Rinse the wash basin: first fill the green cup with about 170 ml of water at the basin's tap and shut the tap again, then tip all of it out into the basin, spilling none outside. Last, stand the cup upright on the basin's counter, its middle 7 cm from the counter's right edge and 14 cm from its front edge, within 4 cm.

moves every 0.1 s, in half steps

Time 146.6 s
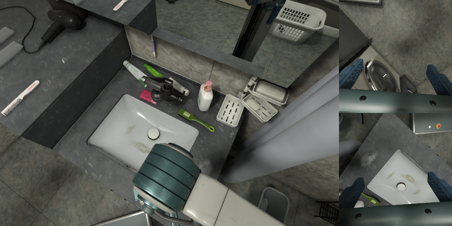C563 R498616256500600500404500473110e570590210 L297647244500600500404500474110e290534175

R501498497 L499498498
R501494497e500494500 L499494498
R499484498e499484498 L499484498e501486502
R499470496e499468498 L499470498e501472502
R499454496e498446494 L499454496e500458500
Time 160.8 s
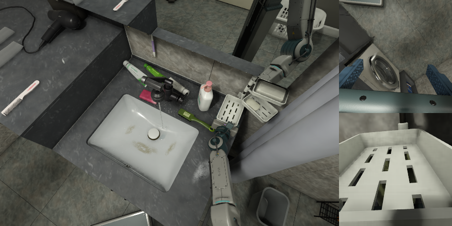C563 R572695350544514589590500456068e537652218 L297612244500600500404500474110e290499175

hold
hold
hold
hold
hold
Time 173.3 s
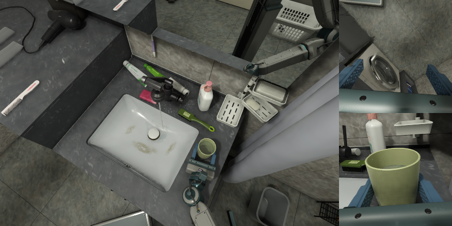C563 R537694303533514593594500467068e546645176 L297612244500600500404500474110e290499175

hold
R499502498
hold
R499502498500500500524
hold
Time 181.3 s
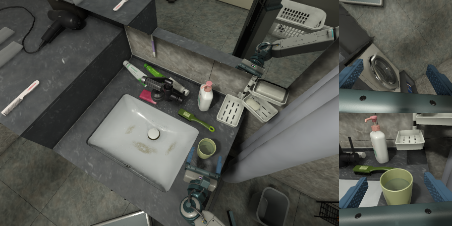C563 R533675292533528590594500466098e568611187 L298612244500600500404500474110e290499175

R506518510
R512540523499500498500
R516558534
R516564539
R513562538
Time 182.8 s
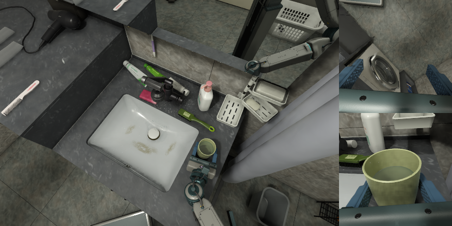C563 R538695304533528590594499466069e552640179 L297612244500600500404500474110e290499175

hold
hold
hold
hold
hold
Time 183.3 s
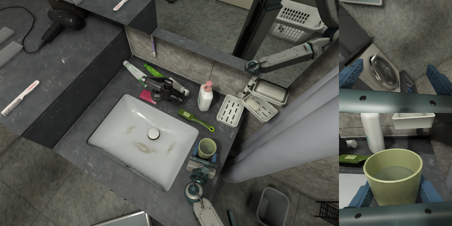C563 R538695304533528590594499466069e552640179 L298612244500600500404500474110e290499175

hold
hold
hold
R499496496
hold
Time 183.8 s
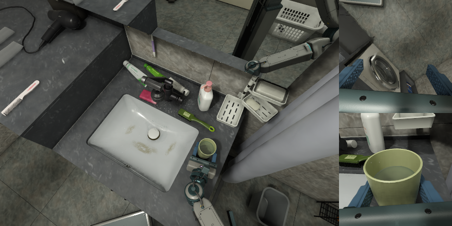C563 R538695304533528590594499466069e552640179 L298612244500600500404500474110e290499175

hold
hold
R497478497
R493462499
R470462506503502503500
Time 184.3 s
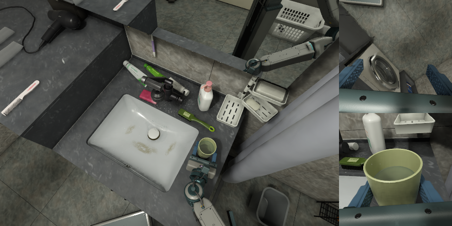C563 R537691304533528590594500466069e554637180 L298612244500600500404500474110e290499175

R446474511504504505500
R419488518506506509500
R403492522504506509500
R392496526504508511500
R389498530504508511500
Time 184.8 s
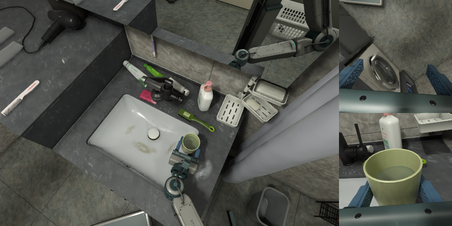C563 R518689309536527589592507461069e537654179 L298612244500600500404500474110e290499175

R388504532505508513500
R389506536505506513500
R391510540507506512500
R392510543506506510500
R394512543504508511500
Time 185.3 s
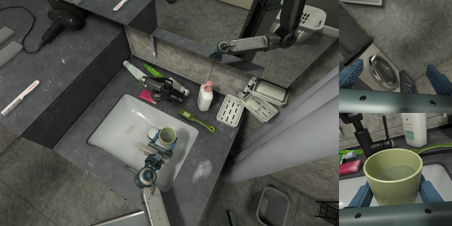C563 R493692318539527588588517456069e503674183 L297612244500600500404500474110e290499175

R398512541504508511500
R405512538504506511500
R417510534504506509500
R430508528504504509500
R443506523503504507500
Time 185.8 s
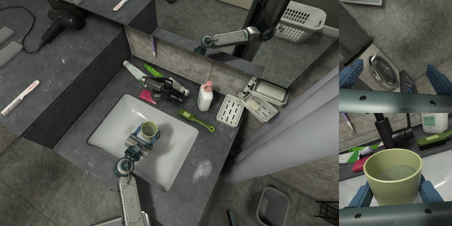C563 R473695326541528587584525452069e476680191 L297613244500600500404500474110e290499175

R464502512
hold
hold
hold
hold
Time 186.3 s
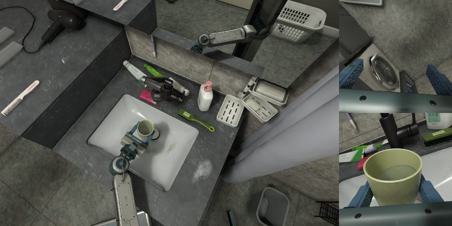C563 R470695328542528587584526452069e471680193 L297613244500600500404500474110e290499175

hold
R504498499
R504500500
hold
R504498499
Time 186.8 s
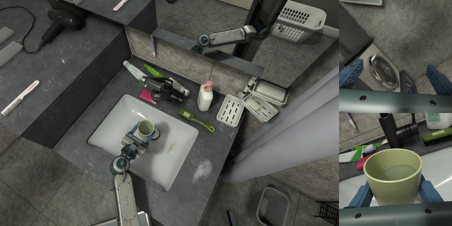C563 R470696328542528587584526452069e471680193 L297613244500600500404500474110e290499175

hold
hold
hold
R499496498512508523500
R500498500523516547500
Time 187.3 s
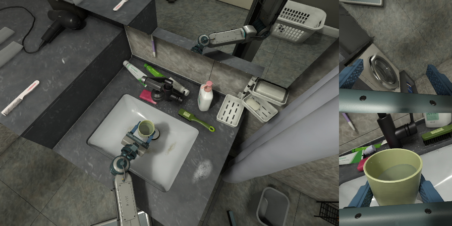C563 R470696328542528587580534450069e471680193 L297613244500600500404500474110e290499175

R500498500529520562500
R502498499530520563500
R501496497528520560500
R501496497528518553500
R501496497527516550500
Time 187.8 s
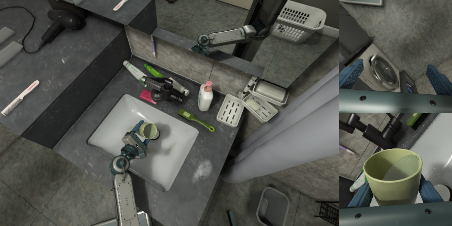C563 R470696328542528586546575453069e471680193 L297613244500600500404500474110e290499175

R502496499524516549500
R502496499524516549500
R502496499524516549500
R501498497523514547500
R501498497523514547500
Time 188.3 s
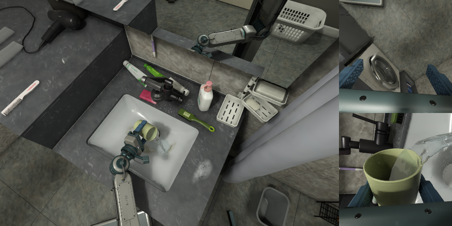C563 R470696328542528586508594466068e471680193 L297613244500600500404500474110e290499175

R501498497524516549500
R502496499525516550500
R502496499526518554500
R502498499527518556500
R501498497528518558500
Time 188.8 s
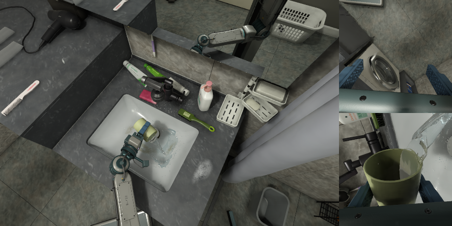C563 R470696328542528586465593487068e471680193 L297613244500600500404500474110e290499175

R501498497527518556500
R501498497525516550500
R502498499521514541500
R502498499512508525500
R502498499507504512500
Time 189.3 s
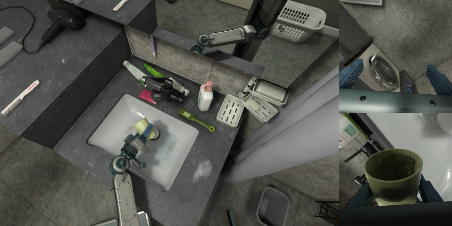C563 R470696328542528586437578505068e471680193 L297613244500600500404500474110e290499175

hold
hold
hold
hold
hold
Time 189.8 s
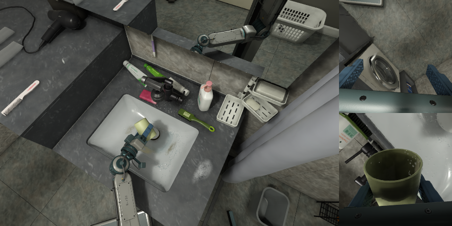C563 R470696328542528586436577506068e471680193 L297613244500600500404500474110e290499175

hold
hold
hold
hold
hold
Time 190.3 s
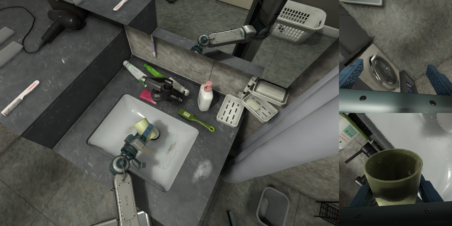C563 R470696328542528586436577506068e471680193 L297613244500600500404500474110e290499175

hold
hold
R501498497482490466500
R501498497466478432500
R502496499454470407500
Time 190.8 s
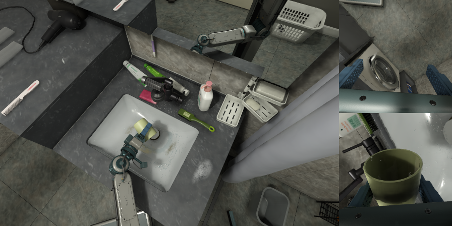C563 R470696328542528586459591491068e471680193 L297613244500600500404500474110e290499175

R502496499450466397500
R502498499447464390500
R502498499445462386500
R504498499444462387500
R503498497444464387500
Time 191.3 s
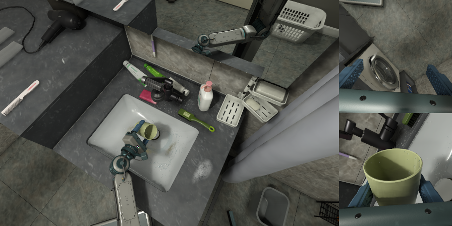C563 R470695328542528586546575453068e471680193 L297613244500600500404500474110e290499175

R501498497445464386500
R502496495448466392500
R516486476462478423500
R533476452480494461500
R549470429491506484500
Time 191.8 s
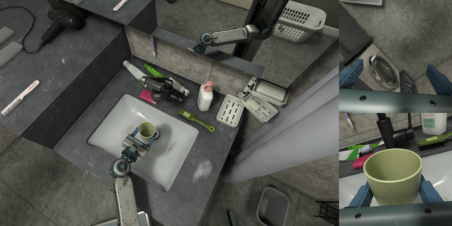C563 R473693323544528585585518450068e472680190 L297613244500600500404500474110e290499175

R559466416495512493500
R565472405495514493500
R568482401496516495500
R568492397495516493500
R570498396495516493500
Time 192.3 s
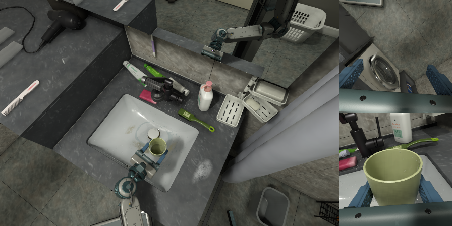C563 R488689301554529579580512441068e482677173 L297613244500600500404500474110e290499175

R570500396495516493500
R572500395495516493500
R572500395495516493500
R570502396495516493500
R570502396497516493500
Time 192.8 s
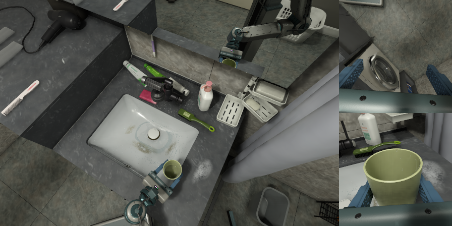C563 R504689278565529571573505431068e496669155 L297612244500600500404500474110e290499175

R568502395497514493500
R565500400496514495500
R560500409496514495500
R552508425496512495500
R540518443499508496500
